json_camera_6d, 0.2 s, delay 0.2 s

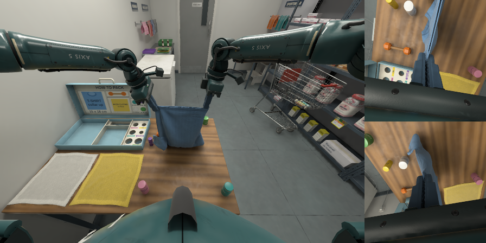R 102 -70 515, -13 73 67, -5 67 -74, 2. L -116 -60 522, 30 61 73, 0 77 -64, 3. Base. Head 0 42. Camera 608, 0 -74 -67
{"right": {"position": [0.102, -0.070, 0.515], "rotation": [0.990, 0.133, 0.053, -0.050, 0.669, -0.742], "gripper": 0.002}, "left": {"position": [-0.116, -0.060, 0.522], "rotation": [0.953, -0.193, -0.233, -0.002, 0.767, -0.641], "gripper": 0.003}, "base": [0.000, 0.000, 0.000], "head": [0.002, 0.732]}

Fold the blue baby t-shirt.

{"right": {"position": [0.102, -0.008, 0.511], "rotation": [0.989, 0.091, 0.114, 0.023, 0.676, -0.736], "gripper": 0.000}, "left": {"position": [-0.115, 0.002, 0.519], "rotation": [0.954, -0.190, -0.232, -0.003, 0.767, -0.642], "gripper": 0.006}, "base": [0.000, 0.000, 0.000], "head": [0.002, 0.732]}
